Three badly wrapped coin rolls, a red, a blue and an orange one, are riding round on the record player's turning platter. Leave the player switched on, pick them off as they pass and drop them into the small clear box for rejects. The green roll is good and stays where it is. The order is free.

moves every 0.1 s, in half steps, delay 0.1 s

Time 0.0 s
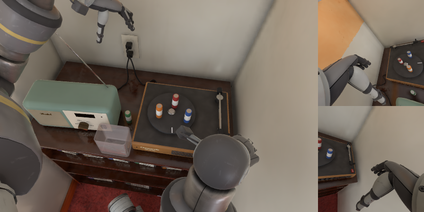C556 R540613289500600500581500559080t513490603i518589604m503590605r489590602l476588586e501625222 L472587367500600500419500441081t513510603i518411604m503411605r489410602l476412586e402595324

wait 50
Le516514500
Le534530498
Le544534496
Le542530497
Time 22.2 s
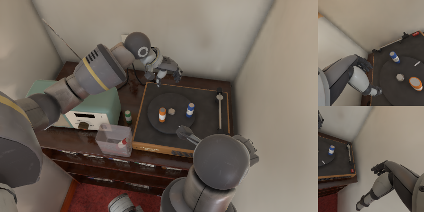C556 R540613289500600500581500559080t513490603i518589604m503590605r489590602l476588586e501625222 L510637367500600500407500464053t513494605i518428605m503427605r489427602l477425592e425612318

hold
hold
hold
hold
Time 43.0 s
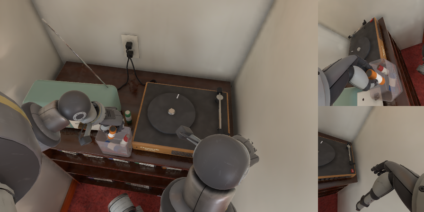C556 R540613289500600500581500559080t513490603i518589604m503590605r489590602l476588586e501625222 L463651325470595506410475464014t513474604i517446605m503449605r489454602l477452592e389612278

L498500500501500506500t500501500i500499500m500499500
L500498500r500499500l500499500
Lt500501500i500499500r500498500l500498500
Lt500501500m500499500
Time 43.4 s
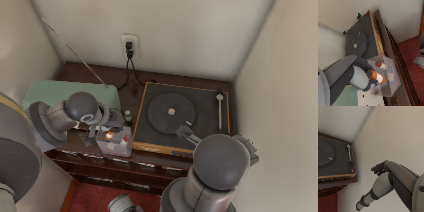C556 R540613289500600500581500559080t513490603i518589604m503590605r489590602l476588586e501625222 L463652326465594507412470463017t513476604i518444606m503448605r489453602l477452592e389613278

Lt500503500i500497500m500495500r500494500l500494500
Lt500507500i500494500m500491500r500490500l500492500
Lt500508500i500492500m500490500r500485500l500488500
Li500495500
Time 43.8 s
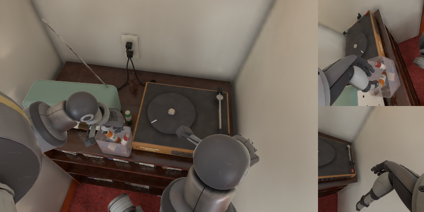C556 R540613289500600500581500559080t513490603i518589604m503590605r489590602l476588586e501625222 L463652326465594507412470464026t512480604i518440606m503442605r489445602l477445592e389613278

Lt500504500m500496500l499491500
hold
L500496500
L504474503499500496500t500504500i500497500m500496500r500496500l500496500
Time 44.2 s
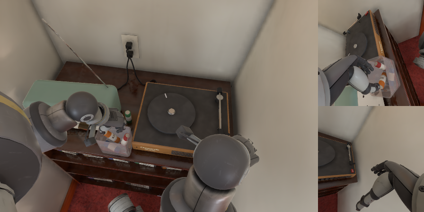C556 R540613289500600500581500559080t513490603i518589604m503590605r489590602l476588586e501625222 L463652326465594507412470464036t512485604i518436606m503436605r489436602l477435592e389613279

L511450509499500492500t500507500i500493500m500493500r500493500l500493500
L531434518498500488500t500510500i500490500m500490500r500490500l500491499
L550430530498500484500t500511500i500489500m500489500r500489500l500491498e541518553
L568440540498500484500t500512500i500489500m500489500r500489500l500491497e558522563
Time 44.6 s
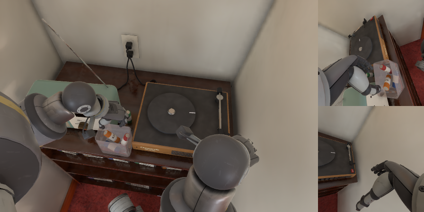C556 R540613289500600500581500559080t513490603i518589604m503590605r489590602l476588586e501625222 L466642328471595506410475464048t512491604i518430606m503430605r489430603l477428592e391613283

L574454543498500484500t500512500i500490500m500489500r500489500l500491497e565518566
L561468537498500488500t500509500i500492500m500492500r500491499l500493497e555512553
L544482527497500492500m500495500
L524492515499500494500l500498499
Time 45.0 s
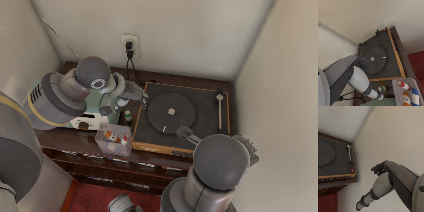C556 R540613289500600500581500559080t513490603i518589604m503590605r489590602l476588586e501625223 L482631337482598505408485464078t512506604i518415606m503416605r489415602l477416588e406617298

hold
L500500500
hold
hold
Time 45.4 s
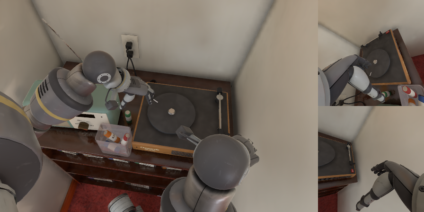C556 R540613289500600500581500559080t513490603i518589604m503590605r489590602l476588586e501625223 L484630338484599504408487464080t512507604i518415606m503415605r489414602l476415587e406617299

hold
hold
hold
hold
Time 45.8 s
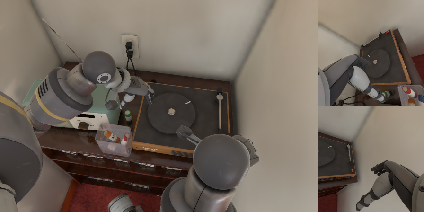C556 R540613289500600500581500559080t513490603i518589604m503590605r489590602l476588586e501625223 L484630338484599505408487464080t512507604i518415606m503415605r489414602l477415587e406617299

hold
hold
hold
hold
